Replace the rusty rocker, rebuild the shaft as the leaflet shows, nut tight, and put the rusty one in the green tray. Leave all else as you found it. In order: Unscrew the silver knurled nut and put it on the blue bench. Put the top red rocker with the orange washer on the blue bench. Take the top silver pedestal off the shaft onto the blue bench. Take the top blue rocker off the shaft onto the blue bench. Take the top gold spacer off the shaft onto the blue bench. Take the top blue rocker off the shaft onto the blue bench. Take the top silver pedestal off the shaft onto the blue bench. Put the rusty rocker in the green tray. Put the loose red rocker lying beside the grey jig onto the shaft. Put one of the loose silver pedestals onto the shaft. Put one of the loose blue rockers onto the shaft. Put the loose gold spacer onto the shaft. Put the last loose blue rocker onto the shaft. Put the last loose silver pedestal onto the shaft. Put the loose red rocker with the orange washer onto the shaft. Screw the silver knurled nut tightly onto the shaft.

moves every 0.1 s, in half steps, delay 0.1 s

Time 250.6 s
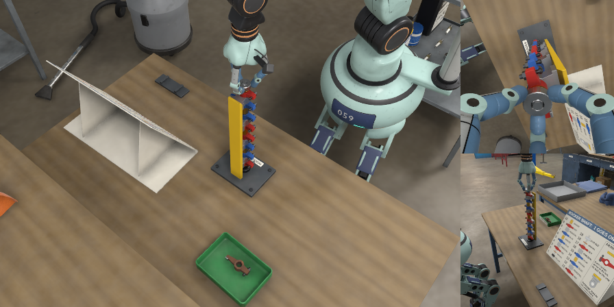C554 R504698454500600501400500506026t500479647i519510646m482511646e578621495

R499500502500610500500
R500500500500608500500
R500500500500610500500
R499500502499610502500
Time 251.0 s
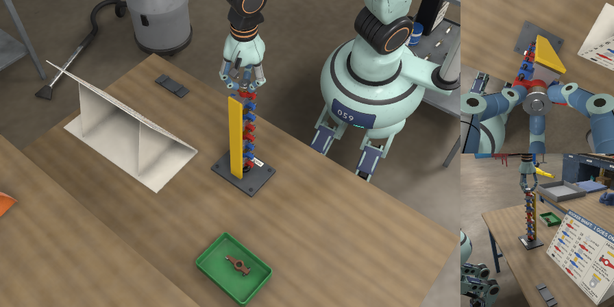C554 R504698454501600500437500578026t500479647i518510646m482511646e578621495

R501500503499610502500
R502500501500608500500
R500500500501608498500
R500500500500610500500
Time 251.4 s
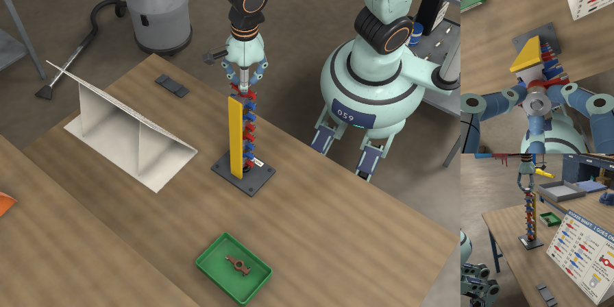C554 R504698454500600500514500599026t500479647i518510646m481510646e578621496

R502500501500604500500
R502500501500564500500
R500500500500522500500
hold
